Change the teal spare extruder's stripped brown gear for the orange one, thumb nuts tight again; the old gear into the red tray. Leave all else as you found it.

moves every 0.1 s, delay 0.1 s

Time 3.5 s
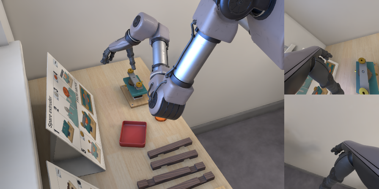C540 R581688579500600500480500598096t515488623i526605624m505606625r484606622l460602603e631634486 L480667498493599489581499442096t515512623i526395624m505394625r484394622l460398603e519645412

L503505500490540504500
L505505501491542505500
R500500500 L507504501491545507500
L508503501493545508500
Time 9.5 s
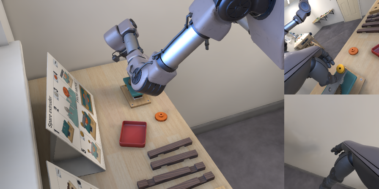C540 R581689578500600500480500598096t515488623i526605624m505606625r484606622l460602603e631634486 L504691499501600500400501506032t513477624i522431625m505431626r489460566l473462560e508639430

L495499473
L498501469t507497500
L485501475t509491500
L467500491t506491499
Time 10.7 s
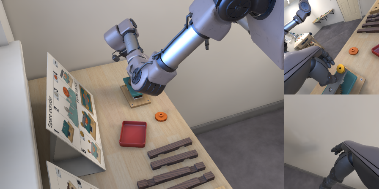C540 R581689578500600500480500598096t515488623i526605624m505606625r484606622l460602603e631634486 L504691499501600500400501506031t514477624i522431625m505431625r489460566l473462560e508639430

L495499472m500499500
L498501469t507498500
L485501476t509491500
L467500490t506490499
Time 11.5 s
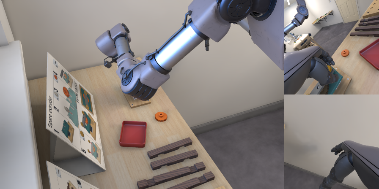C540 R581689577500600500480500598096t515488623i526605624m505606625r484606622l460602603e631634486 L495691493502600500400502506034t516475625i523430626m505422627r489460566l473462560e500634424

L514498523t499501500m500508498
L533499501i499509499m500502500
L527502482i500502499m500499500
L506501476
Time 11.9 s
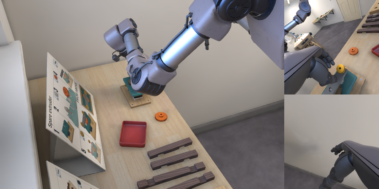C540 R581689578500600500480500598096t515488623i526605624m505606625r484606622l460602603e631634486 L503690500501600500400501506030t515476625i522431626m505431625r489460566l473462560e507638433

L495499473i500499500m500499500
L497501469t507498500
L484501475t510491499
L467500490t507489499
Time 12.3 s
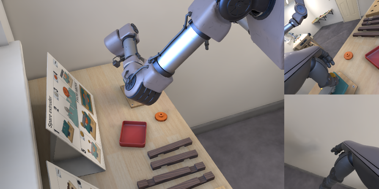C540 R581689578500600500480500598096t515488623i526605624m505606625r484606622l460602603e631634486 L501690488501600500400501506033t515478624i523430625m505430625r489460566l473462560e501635418

L473498511t501497500
L495500527t498500500
L504501538
L500498543m500508499
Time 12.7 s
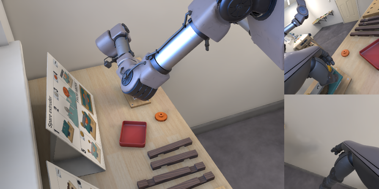C540 R581689578500600500480500598096t515488623i526605624m505606625r484606622l460602603e631634486 L496691496502600500400502506035t515475624i523425626m505425626r489460566l473462560e502635429

L514497523m500508498
L533499501i499510499m500502500
L527502482t500501500i500503499m500499500
L506501476i500501500
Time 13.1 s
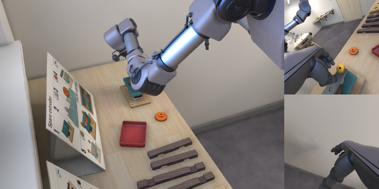C540 R581689578500600500480500598096t515488623i526605624m505606625r484606622l460602603e631634486 L504690499501600500400501506030t513476624i522431625m505431625r489460566l473462560e507639430

L496500473i500499500
L497501469t507498500
L484502474t510491500
L467500489t507489500
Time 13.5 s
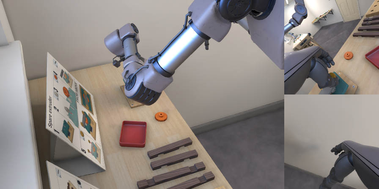C540 R581689578500600500480500598096t515488623i526605624m505606625r484606622l460602603e631634486 L501690488501600500400501506033t515478624i522430625m505430625r489460566l473462560e501635418

L472498511t501497500
L495499527t498500500
L505501538
L500499544m500508499
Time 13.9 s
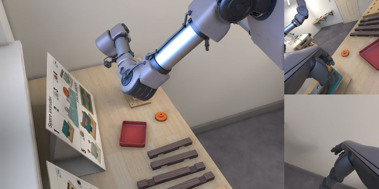C540 R581689578500600500480500598096t515488623i526605624m505606625r484606622l460602603e631634486 L496691496502600500400502506035t515475624i523425626m505425626r489460566l473462560e502635429

L511499525m500507498
L528501506t500501500i499509499m500502500
L528503496i500502500m500499500
L511501499
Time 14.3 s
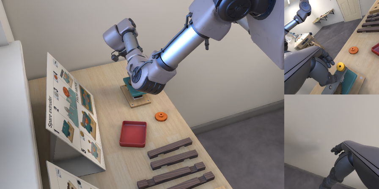C540 R581689578500600500480500598096t515488623i526605624m505606625r484606622l460602603e631634486 L502691502501600500400501506030t515476624i522431625m505431625r489460566l473462560e507638434

Li500499500
hold
L501500498
L499499487
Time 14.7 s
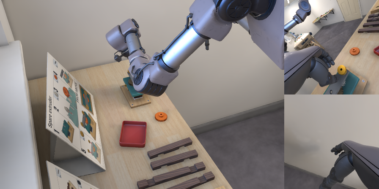C540 R581689578500600500480500598096t515488623i526605624m505606625r484606622l460602603e631634486 L503691502501600500400501506031t515476624i523430625m505430625r489460566l473462560e508639433

L495498477
L489498480
L486499490
L491500497t505495500
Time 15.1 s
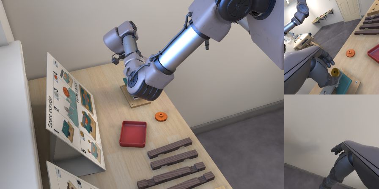C540 R580688578500600500480500598096t515488623i526605624m505606625r484606622l460602603e631634486 L500690495501600500400501506034t513479624i523430625m505430625r489460566l473462560e504637426

Lt502498500
Lt500499500
L500500500t499500500
Lt499498500i500501500m500502500
L500501500t500495500i500505500m500505500
L500502500t500495500
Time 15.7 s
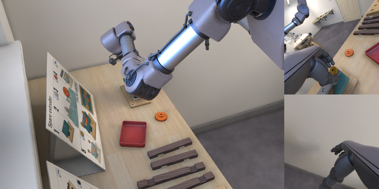C540 R581688578500600500480500598096t515488623i526605624m505606625r484606622l460602603e631634486 L499690495501600500400501506029t515475624i522431625m505431625r489460566l473462560e503636426

L500502500t500495500i500505500m500505500
Lt500501500i500505500m500505500
Li500503500m500505500
L500501500500497500500t500494498i500502499m500502499l500500499
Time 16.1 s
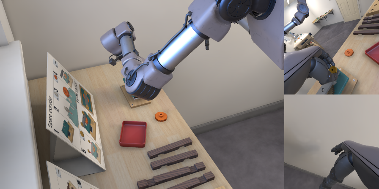C540 R581688578500600500480500598096t515488623i526605624m505606625r484606622l460602603e631634486 L499690495501600500400501506021t515472625i522436626m505436626r489460566l473462560e503636426

L499500500500480500500t501484496i500505498m500504498r500500497l500500497
L499500500500461500500t502477493i499508497m500507496
L500499499500451500500t502478493i499510497m500508496r500500497l500500497
L501499500500448500500i499511497m500510496r500500497l500500498
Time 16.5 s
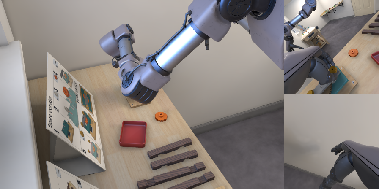C540 R580688578500600500480500598096t515488623i526605624m505606625r484606622l460602603e631634486 L498690495501600500402501479019t515470624i522436625m505436625r489460564l473462558e499633418

L501499500501449500500l500500498
L501498500502449500500r500500497l500500498
L501498501501448500500t504480494r500499497l500500498
L501499501501449500500
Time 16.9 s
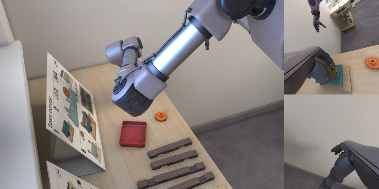C540 R581689578500600500480500598096t515488623i526605624m505606625r484606622l460602603e631634486 L499690495501600500449500414018t514469624i522436625m505436625r489460560l473462555e498628395

L501499501501448501500r500499497l500499498
L501498501501449501500
L501498501501449501500
L500499501501448501500t503480493r500499499l500499499
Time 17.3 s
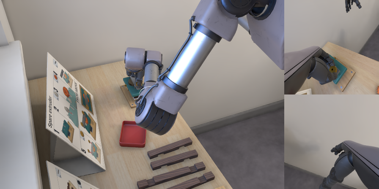C540 R581688578500600500480500598096t515488623i526605624m505606625r484606622l460602603e631634486 L499690495501600501520501402018t515470624i522436625m505437625r488458557l473461552e521641391

L500499502500448502500
L500498502499449501500
L500498502499448501500t502480493r500499500l500499499
L499498501499448501500
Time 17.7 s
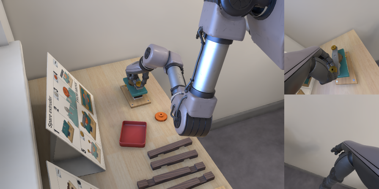C540 R581689578500600500480500598096t515488623i526605624m505606625r484606622l460602603e631634486 L499690495500600501575501434018t515470624i522436625m505437625r488458556l472461552e540649400

L500499501499448501500
L500499501499452501500
L500499501499469501500
L500499500499488501500
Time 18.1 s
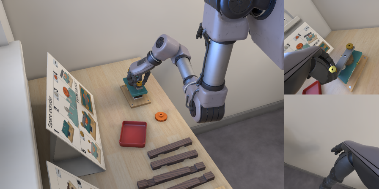C540 R581688579500600500480500598096t515488623i526605624m505606625r484606622l460602603e631634486 L499690496500600501600500506018t515470624i522436625m505437625r488457556l472460551e553653421

L499499500499497501500
hold
L500499501
L500494500500503500500
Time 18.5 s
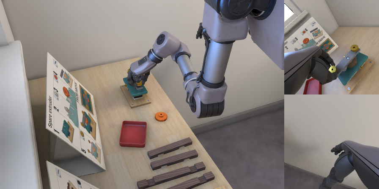C540 R581688579500600500480500598096t515488623i526605624m505606625r484606622l460602603e631634486 L498690496498600500599502511018t515470624i522436625m505437625r488457556l472460551e553653422

L499488498500506500500
L492487493500513500500
L484493486500519500500
L475504478500522500500
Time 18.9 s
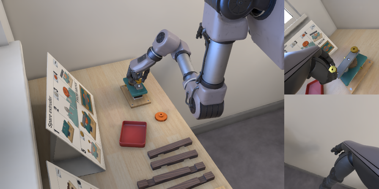C540 R581688579500600500480500598096t515488623i526605624m505606625r484606622l460602603e631634486 L497686494499600500600501498018t515470624i522436625m505437625r488457556l472460551e548652415

L470515474500523500500
L469526473500523500500
L471533475500522500500
L476539479500522500500
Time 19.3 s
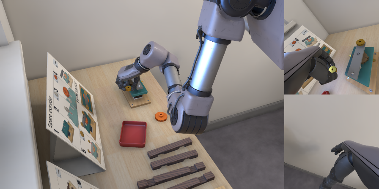C540 R580689578500600500480500598096t515488623i526605624m505606625r484606622l460602603e631634486 L486691485498600500595502469018t515470624i522436625m505437625r488457556l472460551e533647398

L481541484501523500500
L488539489501523499500
L493534493501521499500
L497525498501513500500
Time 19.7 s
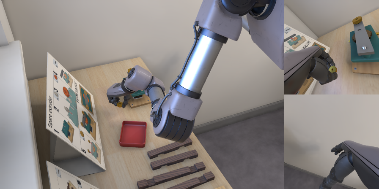C540 R581689578500600500480500598096t515488623i526605624m505606625r484606622l460602603e631634486 L478709478499600500578501437018t515469624i522436625m505437625r488457556l472460551e521639387

L500518499
L501509500
hold
hold
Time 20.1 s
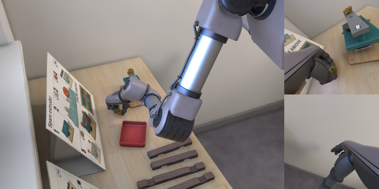C540 R581688578500600500480500598096t515488623i526605624m505606625r484606622l460602603e631634486 L478715477499600501573501431018t515470624i522436625m505437625r488457556l472460551e523640388

hold
Lt501485495i499509497m500507497
Lt500495499i500503499m500503499
Lt500501500i500499500m500499500
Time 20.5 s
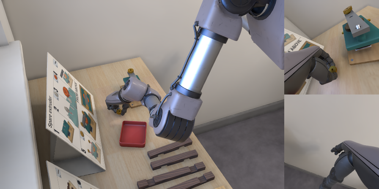C540 R581689578500600500480500598096t515488623i526605624m505606625r484606622l460602603e631634486 L478715477499600501573502431018t515470624i522436625m505437625r488457556l472460551e523640388

L500499500
Li500499500m500499500
L499498500t500500499i500499500m500499500
L500491500t500502500i500497500m500497500
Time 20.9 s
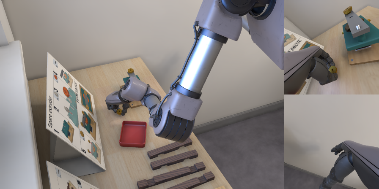C540 R581689578500600500480500598096t515488623i526605624m505606625r484606622l460602603e631634486 L478715477499600501573502431022t515472624i522434626m505435625r488457556l472460551e523640387

L500482501500502500500t500505500i501495500m500494500r500501503l500501502
L500472504499514500500i500496500m500496500r500502506l500501504
L501465508499528500500i500498500r500503507l500501504
L503462516500536500500t500501500r500502506l500501505
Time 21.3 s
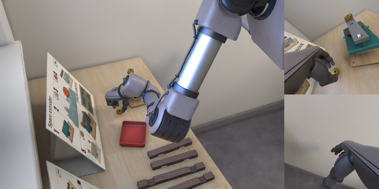C540 R581689579500600500480500598096t515488623i526605624m505606625r484606622l460602603e631634486 L478706479499600501563501423031t515476624i523429626m505430626r488458560l473461554e513633383

L506465523500539499500i500501500r500501504l500501504
L509470530500540499500l500501504
L509473534500540499500
L509477536500539499500r500500501
